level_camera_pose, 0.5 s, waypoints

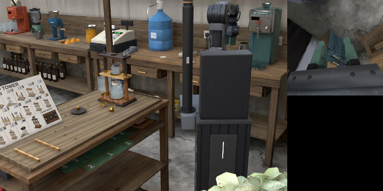R 502 431 2044, -1 100 0, -32 0 95, 36. Base. Camera 833, -1 34 94, 100 4 0
R625608761499600500468500595036 B500500500

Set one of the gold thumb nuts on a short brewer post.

B562509668
